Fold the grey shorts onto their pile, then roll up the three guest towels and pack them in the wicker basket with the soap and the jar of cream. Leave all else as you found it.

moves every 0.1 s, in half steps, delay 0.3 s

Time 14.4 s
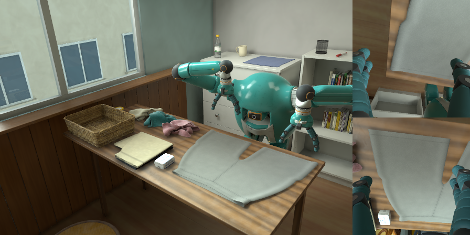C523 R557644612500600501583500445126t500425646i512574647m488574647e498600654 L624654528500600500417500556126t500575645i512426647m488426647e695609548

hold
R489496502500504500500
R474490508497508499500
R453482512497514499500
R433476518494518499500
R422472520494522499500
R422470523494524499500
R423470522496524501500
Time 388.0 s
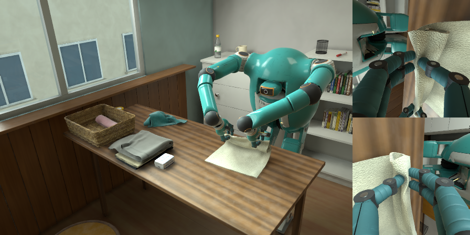C523 R561674599547567558542425551005t500480645i512502646m488502646e534602631 L593668570548564559459576450004t500520645i512499645m488500647e634602541

R513504516483500514500e481460522 L519510521474500519500
R512504514484500513500t500510497e484464523 L519512521476498518500i500506498
R510504512483500511500 L519512521477500520500
R512506514482500512500 L520516523474500519500
R512506514483500514500 L518518524474500519500
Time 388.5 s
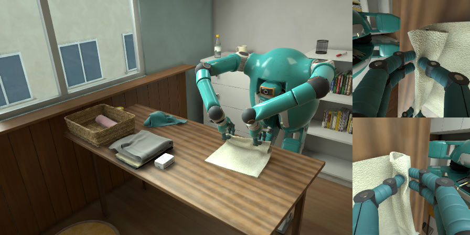C523 R563676602540578549549437560005t500480645i512502646m488502646e529592638 L597671574538581545449559437004t500521645i512500645m488500646e643591536

R510506515483500514500 L519520526474500522500
R510508515481500515500 L521520525474500522500
R512508514481500515500e497466514 L521520525474500522500
R512506514484500513500 L517518522478500517500
R506502506495500503500 L507506510495500503500
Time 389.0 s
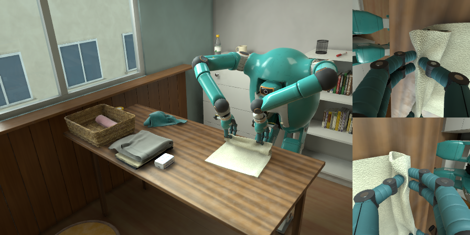C523 R566678605529589535556454569005t500480645i512502646m488502646e526585644 L602676580520595524440531427003t500521645i512501645m488501646e647582535

R498498497508500495500 L496494493514500488500
R492498491515500490500 L488488482524500482500
R495496492516500487500 L486486483526500481500t500490497
R494496494516500487500 L488486486524500482500
R494496494514500488500 L488488486523500480500i500505497
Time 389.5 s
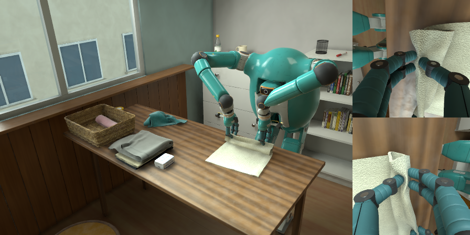C523 R567678607525591532558459571005t500480645i512502646m488502646e526584644 L603678582517597519439526425003t500521645i512501645m488501646e647582535

R493502493516500487500 L485494481525500479500i500506497
R492504488519500485500 L480500477526500481500
R491506487521500484500e519538471 L481502474526500481500
R490506488521500484500e522538469 L481502474525500479500
R490506488519500485500 L481502474525500479500
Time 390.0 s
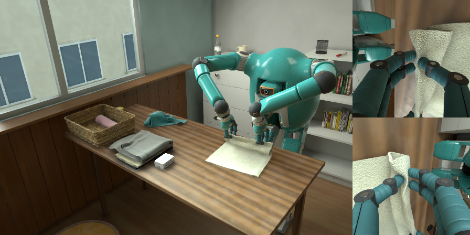C523 R566678605536582544552443564005t500480645i512502646m488502646e528592640 L600675578534585540446553434002t500520645i512500646m488501646e644592536

R490506488517500486500 L480504477524500482500
R490508488 L481510479
R491512489500500500500 L484518479t500491497
R492510488496500505500 L484520479496500501500
R491512487496500505500 L483520478494500502500
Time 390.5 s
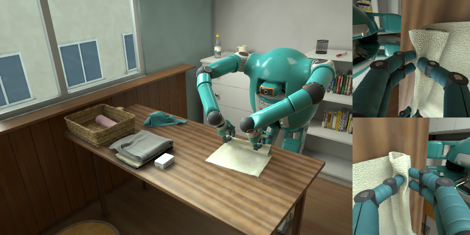C523 R563679601547568557543427553005t500480645i512502646m488502646e533602633 L595675572547566558458575449002t500519645i512500646m488501646e634604541

R490514488495500503500 L483520478495500503500
R491512489495500503500 L484518479495500503500
R494506494 L490512488
R498502497
hold
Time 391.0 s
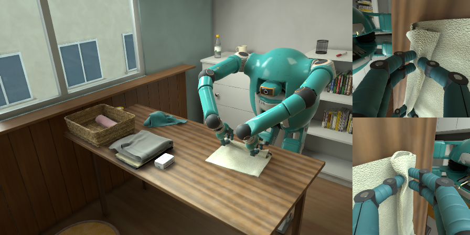C523 R560682598545571554545430555005t500480645i512502646m488502646e534604631 L590680566546568556457573447002t500519645i512500646m488501646e630609545

hold
hold
R497498499488500510500 L501502497488500510500i500506497
R497496499475500521500t500505498i500501499m500501499e475444524 L500504493475500521500t500496498i500497499m500498499
R498496497470500524500t500495500i500517501m500517501 L500502493472500526500t500505500i500481501m500481501
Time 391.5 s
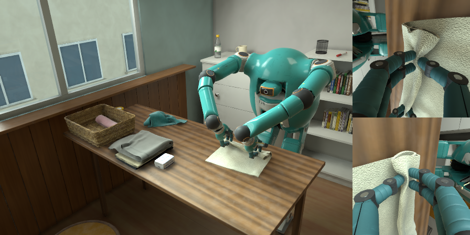C523 R560683597544572554546430556005t500480645i512502646m488502646e535604631 L589681565546569555456572446002t500519645i512500646m488501646e629609545

R497502495469500523500t500489500i500524500m500527500 L499502496469500525500t500512501i500476501m500473501
R494504494471500521500t500487501i500526500m500527500 L497502495470500524500t500513501i500474501m500473500e528444481
R494500494471500521500i500517500m500517500e488450522 L495500496470498524500m500482500
R498500497471500521500t500496500i500508500m500507500 L498502497472498523500
R501500497473500520500 L499502498474500522500
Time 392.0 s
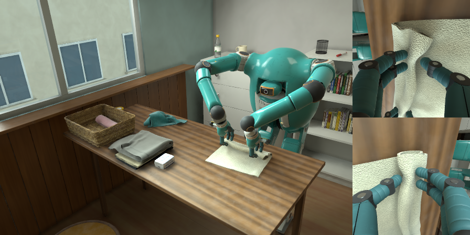C523 R559683596527590534557457570035t500471645i512523647m488524647e529591638 L588682563529589535443545431033t500529646i512478647m488478647e638595538

R499504498476500518500 L499504498476500518500
R498502497479500516500 L496502498478500517500
R497498495483500514500 L498498497481500515500
R498494497486500512500e507470500 L499494498484500513500
R498490497488500510500 L498490497488500510500
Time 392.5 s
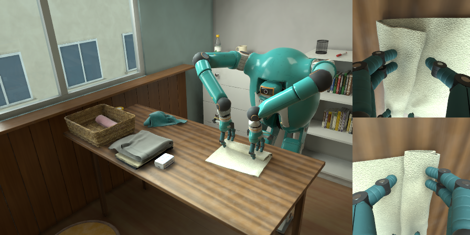C523 R558684595510599511563485576046t500467645i512531647m488531647e528581642 L587684562510599512438516423046t500532645i512469647m488469647e642585537

R498490497489500509500 L498490497491500508500
R498490497492500505500 L498490497492500505500
R499490498495500503500 L499490498493500504500
R502482503 L504480507
R505474508 L512474514
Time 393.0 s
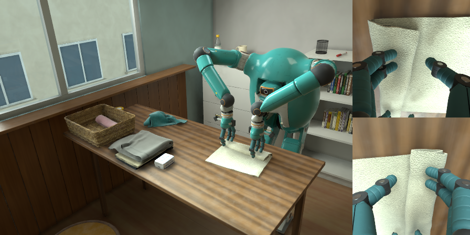C523 R557682594501600500563499577046t500467645i512531647m488531647e529574643 L587681561501600501437501422046t500532645i512469647m488469647e643580538

R512482514 L518482524
R514492517 L523494531
R517498522 L528500535
R517500522e504486502 L529500536
R513502516 L519500526
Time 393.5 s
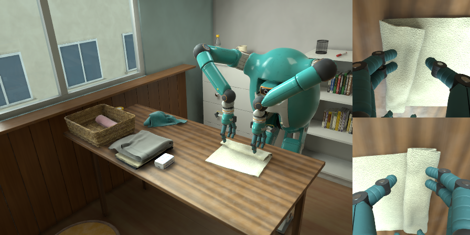C523 R559678596500600500563500577046t500467645i512531647m488531647e529571645 L590677565499600500437499423046t500532645i512469647m488469647e645575538

hold
hold
hold
R502500503497500502500t500504500i500497500m500497500 L504500499498500501500t500496500i500503500m500503500
R506502506494500506500t500503500m500498500 L509502503495500503500t500497500m500502500
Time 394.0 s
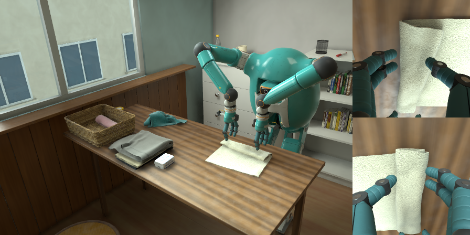C523 R562678600500600500563500577046t500467645i512531647m488531647e530569645 L594677570499600499437499423046t500532645i512469647m488469647e645574538

R508506509491498508500t500503500i500497500m500497500 L513508506490500507500t500497500m500503500
R510512512489500509500t500503499i500497499m500497499 L513512506489500509500t500496499i500503499m500503499e491490508
R509518513488500510500t500507498i500494499m500494499 L512516504488500510500t500499500i500501500m500501500
R508520509487500509500t500501500i500499500m500499500e511506483 L509520503487500509500
R505528504490500507500i500501501e505512485 L505528504492500505500
